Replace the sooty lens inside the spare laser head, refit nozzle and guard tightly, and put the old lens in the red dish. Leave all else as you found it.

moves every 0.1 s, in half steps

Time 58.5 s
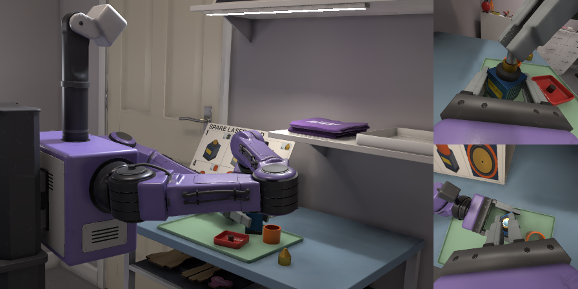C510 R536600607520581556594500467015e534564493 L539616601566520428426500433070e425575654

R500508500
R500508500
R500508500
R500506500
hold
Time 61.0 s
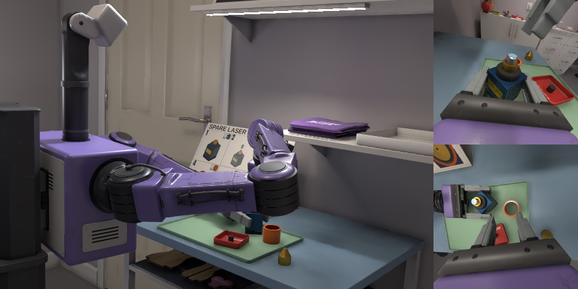C510 R543598580512593533577512438044e531560481 L539616601566520428426500433070e425575654

R535538360466552530500
R534546364464552526500
R533556369464554523500
R529564385464550519500
R522572412469542515500
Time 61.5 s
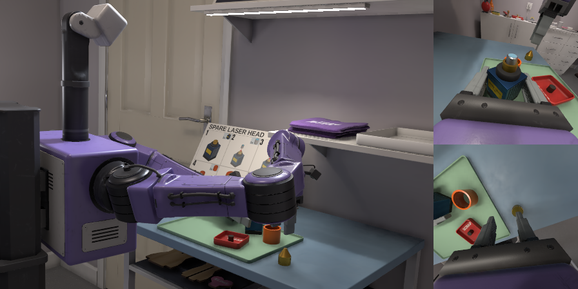C510 R549608554503600508548506413044e528561469 L539616601566520428426500433070e425575654

R514564443477530511500
R507544470
R502520487
hold
hold
hold
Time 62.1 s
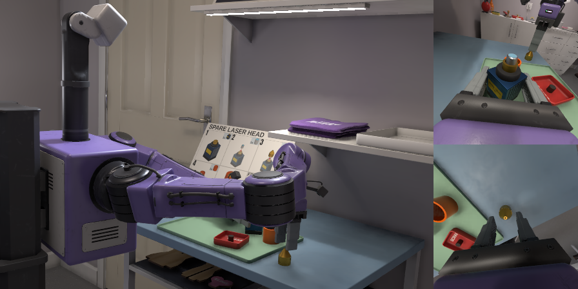C510 R551615549500600500539500408044e527562468 L539616601566520428426500433070e425575654

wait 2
R500524500
R500546500498500499500e503522502
R500562500e503524502
R500558500
R500540500
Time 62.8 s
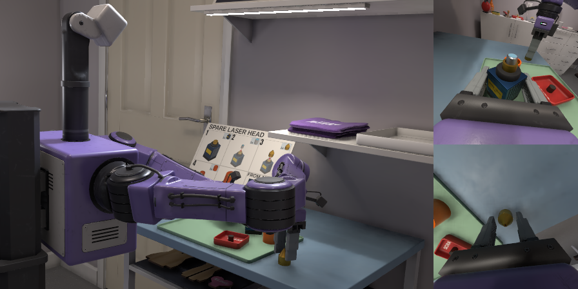C510 R551623549500600499539499408044e528565469 L539616601566520428426500433070e425575654

hold
hold
hold
hold
R500500500500500500460
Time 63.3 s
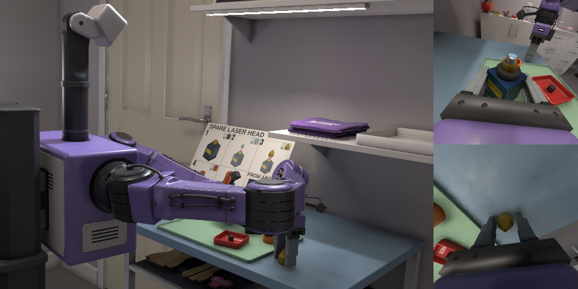C510 R551625549500600500539499408044e528566469 L539616601566520428426500433070e425575654

R500500500500500500460
R500500500500500500460
R500500500500500500490
R500500500500500500490
R500500500500500500490
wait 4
R497464510502508501500
R494430523502518501500
R487404549503530502500
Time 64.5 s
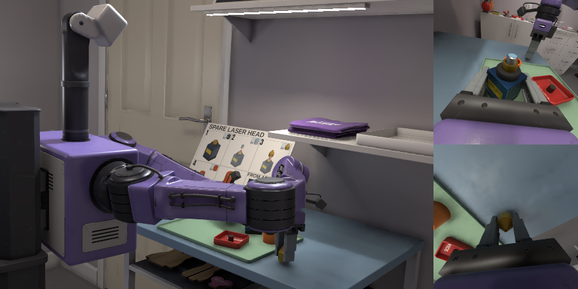C510 R550621550500600500536500407031e528564469 L539616601566520428426500433070e425575654

R479400576503540502500
R472410601503548502500e518448587
R469420615502550504500e516450601
R464432625504552505500
R462442631504552505500
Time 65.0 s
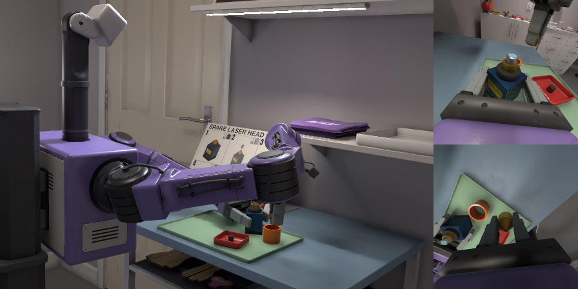C510 R545604570498600502505502400031e531554486 L539616601566520428426500433070e425575654

R463450634505552504500
R462460635504552505500
R462470635504550505500e479472621
R465484627504548505500
R473508599505536504500
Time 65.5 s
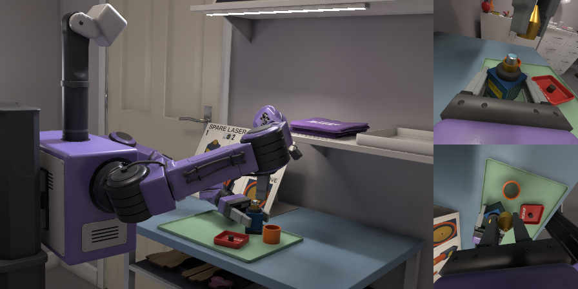C510 R538596594496600505473503404031e529546511 L539616601566520428426500433070e425575654

R482526566503524502500
R491528533
hold
hold
hold
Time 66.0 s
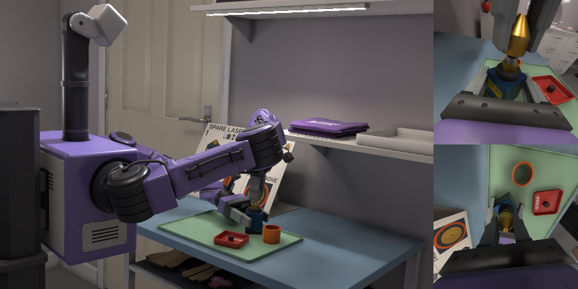C510 R535599605495600507460504409031e527547518 L539616601566520428426500433070e425575654

hold
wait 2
R500510500
R500518500502502501500
R498522499
R500518500
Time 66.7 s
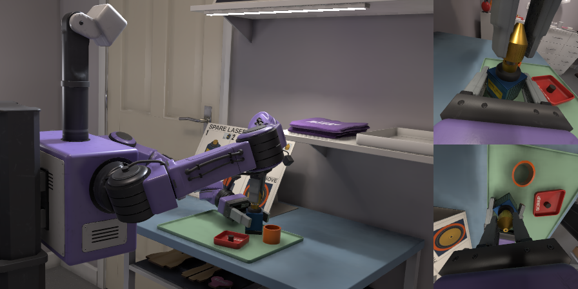C510 R535601605495600507459504409031e527548518 L539616601566520428426500433070e425575654

hold
R500506500
R499502502
R498502503
R496502505
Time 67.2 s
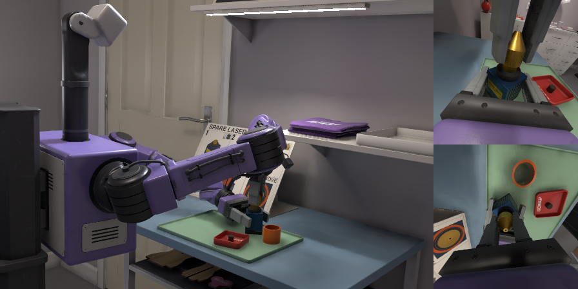C510 R535603605495600507459505409031e528548518 L539616601566520428426500433070e425575654

R496502505
R496502505498500499500
R498502503495500496500
R498504503492500494500
R499506502492500494500
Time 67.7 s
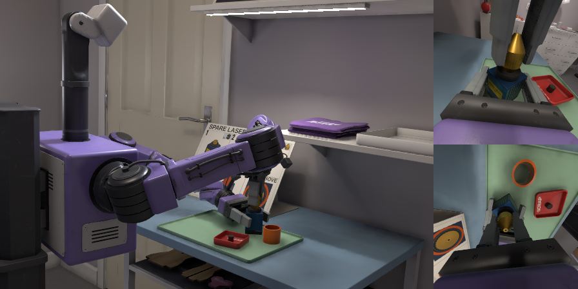C510 R535604605497600504459503409031e527548520 L539616601566519427426500433070e425575654

R500504500495500494500
hold
hold
hold
R500502500498500499500
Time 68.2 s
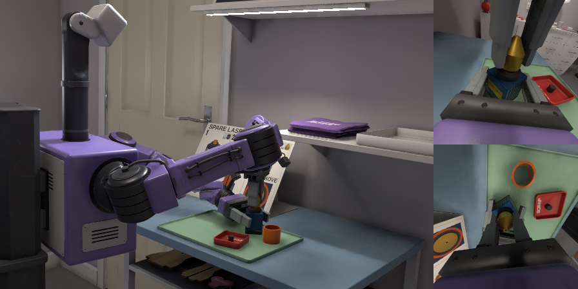C510 R535604605499600502459501409031e526547521 L539616601566520428426500433070e425575654

R500504500496500499500
R500506500
R500506500
R500506500500506500500
R500504500501518498500
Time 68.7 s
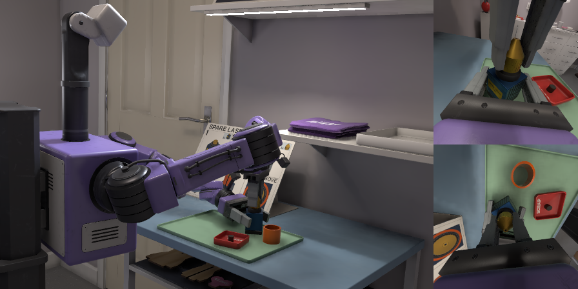C510 R535605605500600500458500409031e526547522 L539616601566520428426501433070e425575654

R500504500500554500500e497492498
R500504500500592500500
R500504500500622500500
R500504500500636500500e482464504
R500504500500640500500
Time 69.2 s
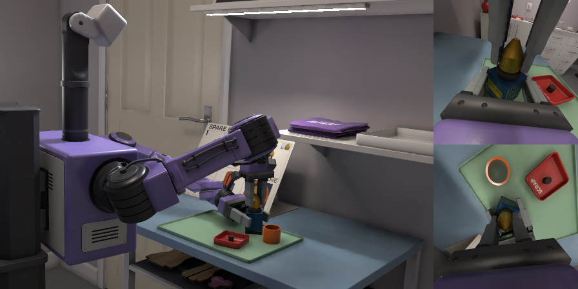C510 R535605605500600500410500457031e524542523 L539616601566520428426501433070e425575654

R500504500500642500500e478464506
R500504500500642500500
R500504500500642500500e475464511
R500504500500642500500
R500502500500642500500
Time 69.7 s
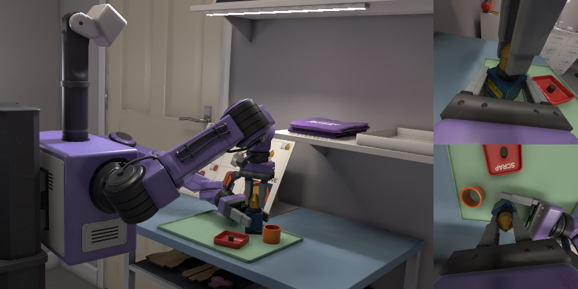C510 R535605605500600500414500552031e519535525 L539616601566520428426501433070e425575654

R500502500498642499500e467464515
R498502499500642500500
R498502499500642500500
R498502499500642500500e460470521
R500502500500642500500
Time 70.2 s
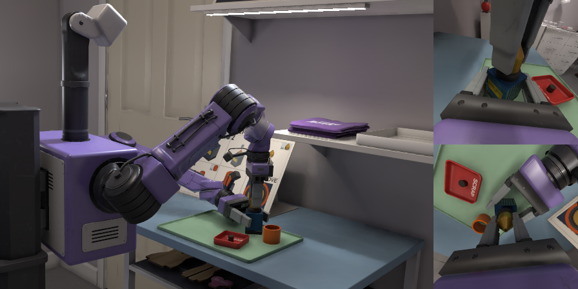C510 R535605605500600500497500600031e511527528 L539616601566520427426501433070e425575654

R500502500500642500500
R500502500500642500500e458476527
R500502500500640500500
R500502500500640500500
R500502500500634500500
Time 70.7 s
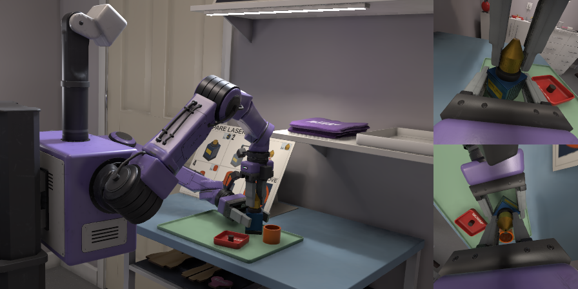C510 R535605605500600500582500558031e503522533 L539616601566520428426500433070e425575654

R500502500500598500500e470492521
hold
R500502500
R500502500500506500500
hold
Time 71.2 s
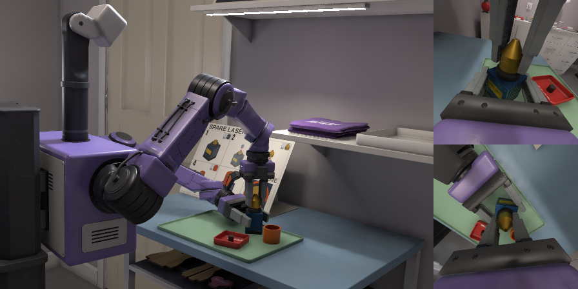C510 R535605605500600500596500527031e499521535 L539616601566520428426500433070e425575654

hold
hold
R500502500500494500513
R500500500500480500500
R500500500500442500500
R501498498500402500500
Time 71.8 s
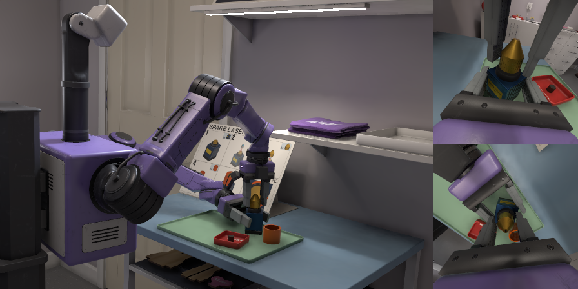C510 R535605605500600500593500537044e499521535 L539616601566520428426500433070e425575654

R501500498500372500500e545518476
R501498498500358500500
R500500500500354500500
R500498500500352500500e548528475
R500500500500352500500
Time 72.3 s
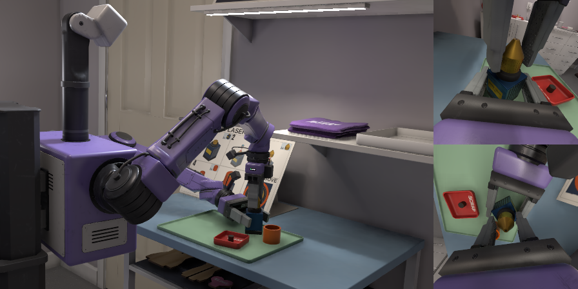C510 R535605605500600500523500597044e508525530 L539616601566520428426500433070e425575654

R500500500500352500500
R500500500500354500500e542536479
R500500500500354500500
R500500500500352500500
R500500500500352500500e536540484
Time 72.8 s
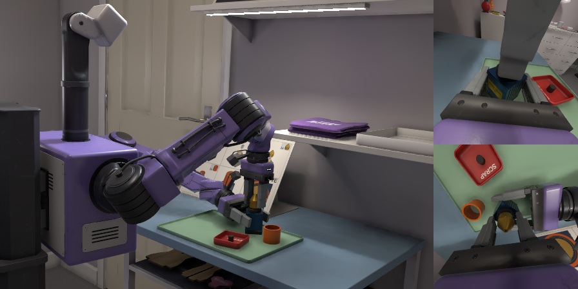C510 R535605605500600500428500570044e516532526 L539616601566520428426500433070e425575654

R500500500500352500500
R501500498500354500500e532544486
R501500498500354500500
R500500500500352500500
R500500500500352500500e523544492
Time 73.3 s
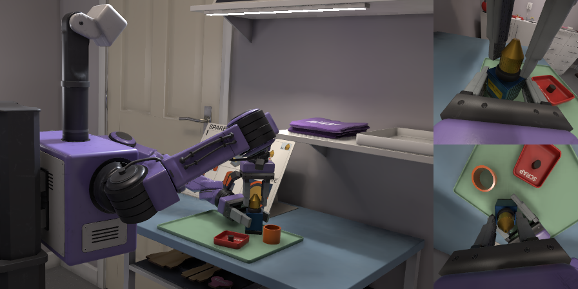C510 R535605605500600500403500474044e522540523 L539616601566520428426500433070e425575654

R500500500500352500500
R500500500500352500500e521546495
R500500500500352500500
R500500500500352500500e517544497
R501500498500354500500
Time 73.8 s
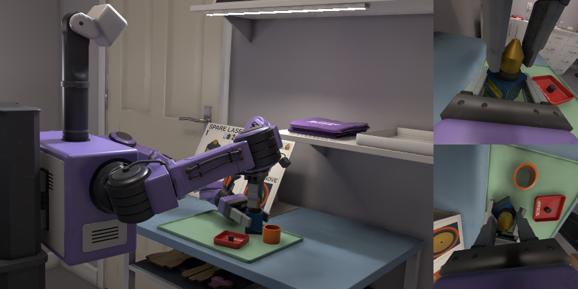C510 R535605605500600500474500403044e526549522 L539616601566520428426500433070e425575654

R501500498500354500500e513544499
R500500500500360500500
R500500500500398500500
hold
R500500500500478500500
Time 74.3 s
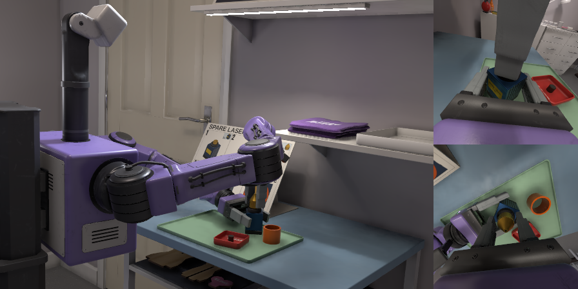C510 R535605605500600500554500416044e528556522 L539616601566520428426500433070e425575654

R500500500
hold
hold
R500500500500506500460
R500500500500518500460
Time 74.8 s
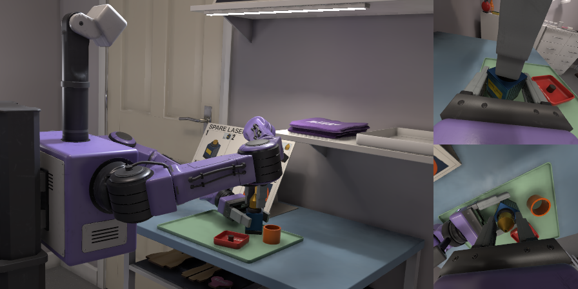C510 R535605605500600499555500417031e528556522 L539616601566520428426500433070e425575654

R500500500500556500460e498490496
R500500500500598500490
R500500500500628500490
R500500500501642498490e490460497
R500500500501646498500
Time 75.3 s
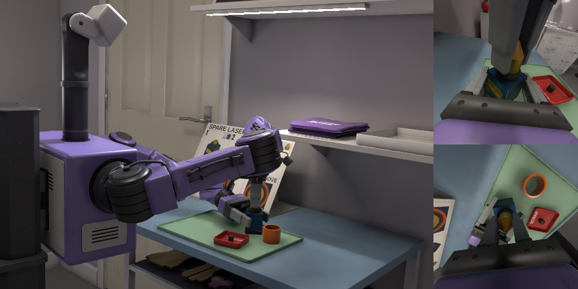C510 R535605605500600500485500401030e527551522 L539616601566520428426501433070e425575654

R500500500501648498500e487462501
R500500500500648500500
R500500500500648500500
R500500500501648498500e479458505
R500500500501648498500
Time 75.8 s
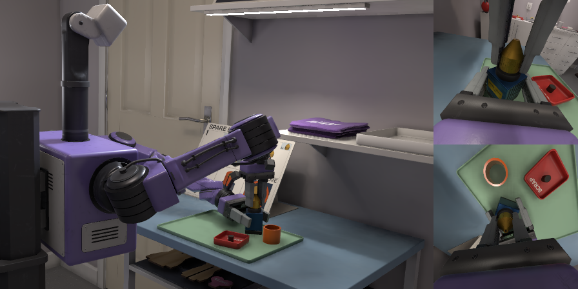C510 R535605605500600500407500462030e524542523 L539616601566520428426501433070e425575654

R502500501500648500500
R502500501500648500500e475460511
R502498501498648499500
R502498501498648499500e469462512
R502500501498648499500
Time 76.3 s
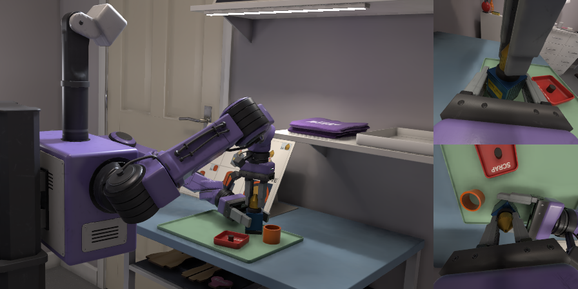C510 R535605605500600500420500561030e518534525 L539616602566520428426500433070e425575654

R500500500500648497500
R501500498500648497500e463464518
R501498498498648499500
R503498500500648500500
R501498498500648500500e457472526
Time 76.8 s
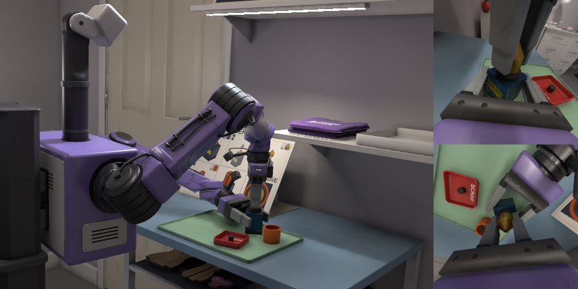C510 R535605605500600500512500599030e510527529 L539616601566520428426500433070e425575654

R501498498498648499500
R500498500498648499500
R500498500498648499500e455478529
R500498500498640499500
R501498498500600500500
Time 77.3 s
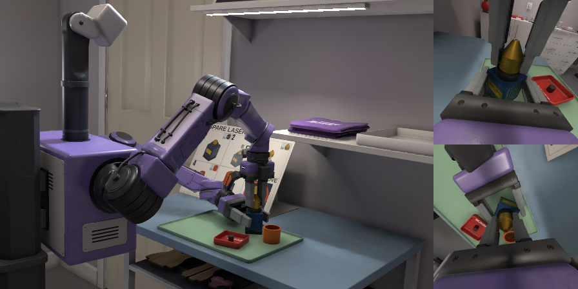C510 R535605605500600500591500542030e501522534 L539616601566520428426500433070e425574654

R501498498500556500500
hold
hold
hold
hold
R500498500500494500513
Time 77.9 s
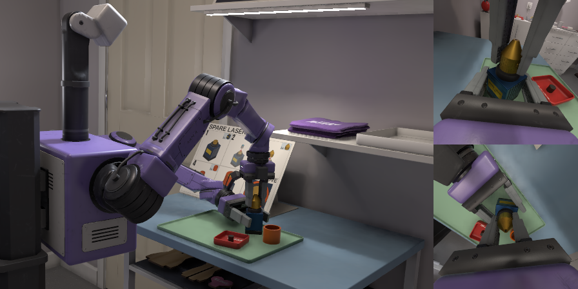C510 R535605605500600500596500528030e499521536 L539616601566520428426500433070e425574653

R500500500500482500500
R500500500500444500500
R500502500500404500500e531512481
R500502500500372500500
R501500498500358500500e547522472
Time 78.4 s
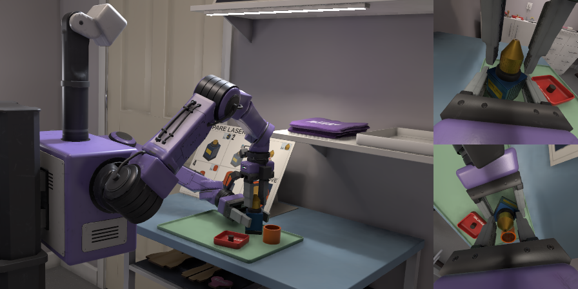C510 R535605605500600500575500566043e503522533 L539616601566520428426500433070e425575654

R500500500500354500500
R500500500500354500500e547528472
R500500500500352500500
R500500500500352500500
R500500500500352500500e541536478
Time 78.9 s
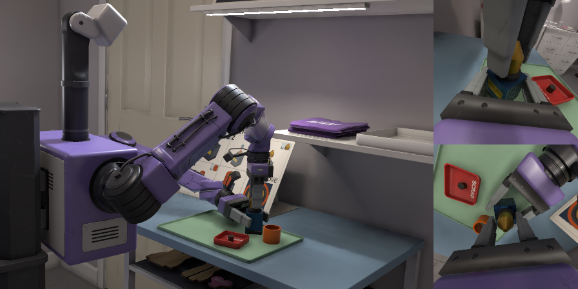C510 R535605605500600500482500598043e512528528 L539616601566520428426500433070e425574654

R500500500500354500500
R500500500500354500500
R500500500500352500500e536540481
R500500500500352500500
R501500498500352500500
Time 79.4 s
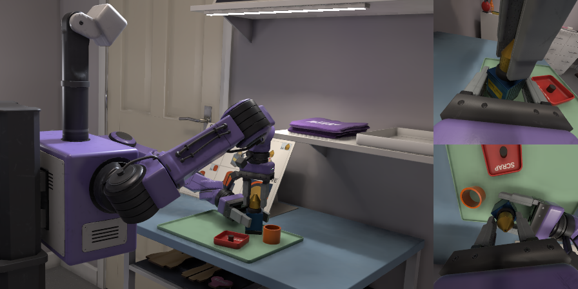C510 R535605605500600500406500535043e519536524 L539616601566520428426500433070e425575654

R500498500500354500500e528544488
R500498500500352500500
R500500500500352500500
R500500500500352500500e522544494
R500500500500354500500
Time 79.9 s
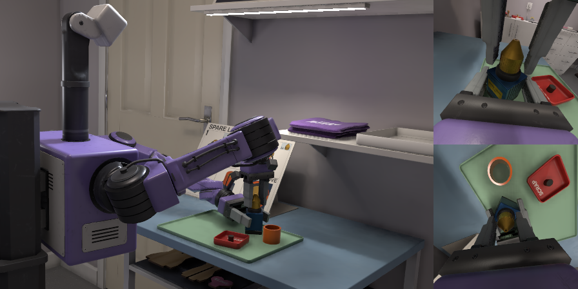C510 R535605605500600500423500437043e524544522 L539616601566520428426500433070e425575654

R500500500500354500500
R500500500500352500500e515544496
R500500500500352500500
R501500498500352500500e513546499
R500500500500360500500
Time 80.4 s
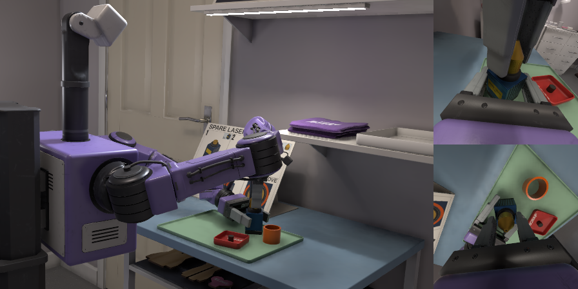C510 R535605605500600500515500401043e527553522 L539616601566520428426500433070e425575654

R500500500500398500500
R500500500
hold
R500502500500494500500
hold
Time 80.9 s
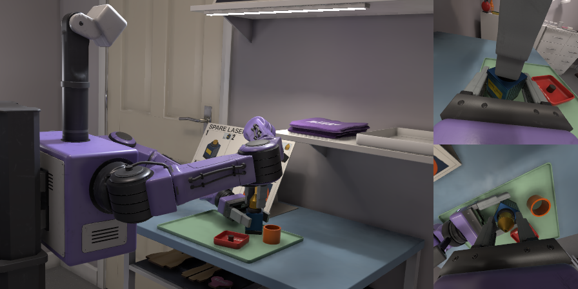C510 R535605605500600500556500417043e528556522 L539616601566520428426500433070e425575654

R500500500
hold
R500500500500504500460
R500500500500510500460
R498500499500536500469
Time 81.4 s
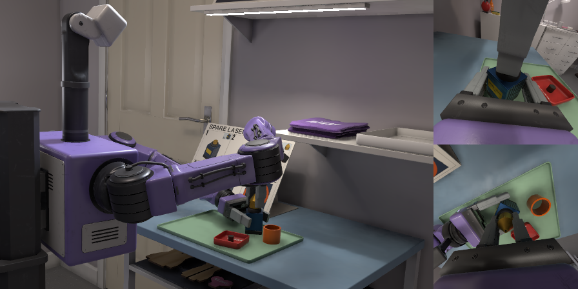C510 R535605605500600500554500416031e528556522 L539616601566520428426500433070e425575654

R498500499500576500500e498486496
R500500500500614500500
R500500500500636500500
R500500500500644500500e488460499
R500500500500646500500
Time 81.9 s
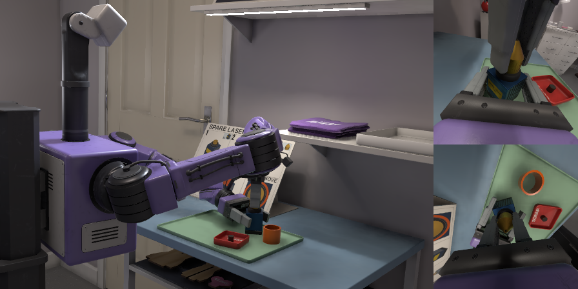C510 R535605605500600500475500403031e527550522 L539616601566520428426500433070e425575654

R500500500500648500500
R499500502500648500500e483460503
R499500502500648500500
R499500502500648500500
R499500502500648500500e477460508
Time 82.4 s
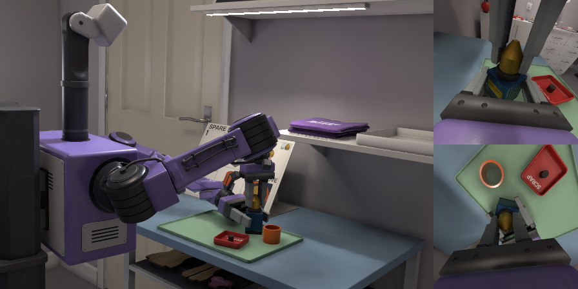C510 R535605605500600500404500472031e523541523 L539616601566520427426500433070e425575654

R502500501500648500500
R502500501500648500500
R502500501500648500500e471462513
R502500501500648497500
R502500501500648497500e467464515
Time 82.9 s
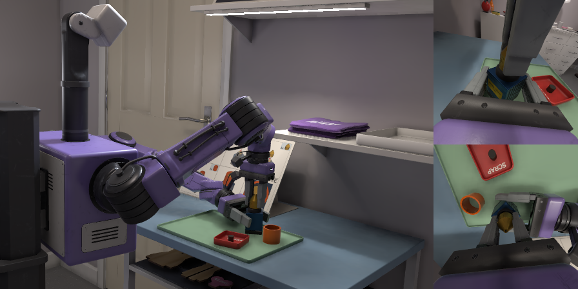C510 R535605605500600500427500568031e518533525 L539616601566520428426500433070e425575653

R502500501498648499500
R502500501500648500500
R503500500500648500500e459466522
R503500500500648497500
R503500500498648499500e458474524
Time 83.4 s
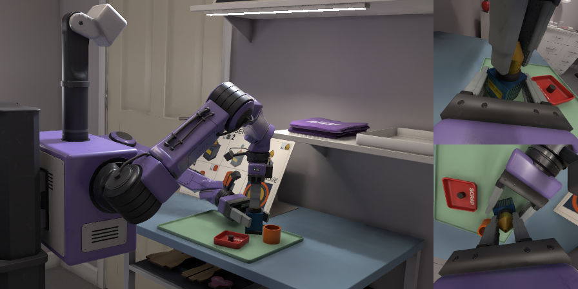C510 R535605605500600500522500598031e510526529 L539616601566520428426500433070e425574653

R503500500498648499500
R501500498498648499500
R501500498498648499500e453480528
R501500498498622499500
R501498498498578499500
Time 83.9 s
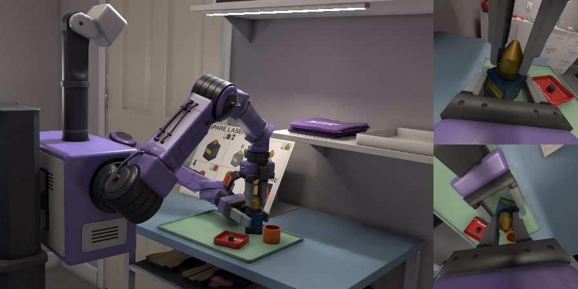C510 R535605606500600500593500537031e501522535 L539616601566520428426500433070e425574653

hold
hold
R501498498500504500500
hold
hold
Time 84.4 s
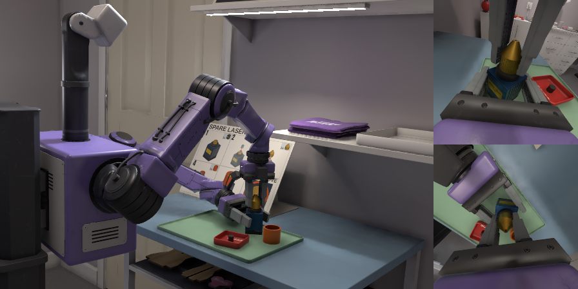C510 R535605605499600500596500527031e499521536 L539616601566520428426500433070e425574653

R501500498500494500513
R501500498500480500500
R501500498500442500500
R498502499500402500500
R498500499500372500500e540516475
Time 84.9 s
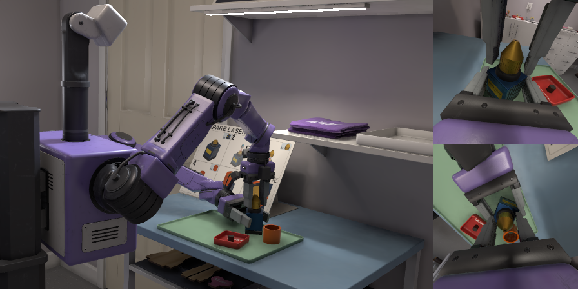C510 R535606605500600500581500558044e501522534 L539616601566520428426500433070e425575654

R500500500500358500500
R500500500500354500500e550526472
R500500500500352500500
R500500500500352500500
R500500500500352500500e542534476
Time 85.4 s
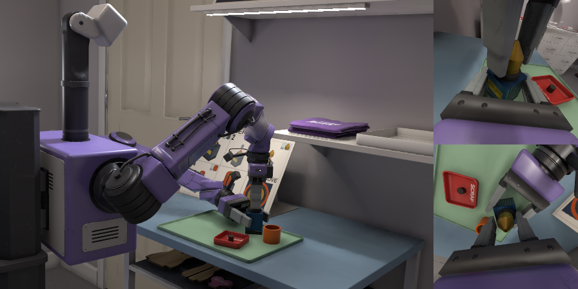C510 R535606605500600500492500600044e510527529 L539616601566520428426500433070e425575654

R500500500500352500500
R500500500500354500500
R500500500500354500500e538540481
R500500500500352500500
R500498500500352500500
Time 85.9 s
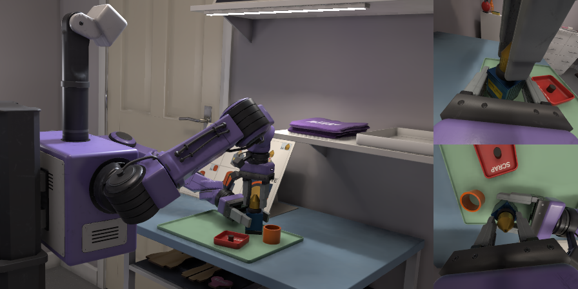C510 R535606605500600500410500544044e518534525 L539616601566520428426500433070e425575654

R500498500500352500500e532544486
R500500500500352500500
R500500500500352500500
R502500501500354500500e523544492
R500500500500354500500
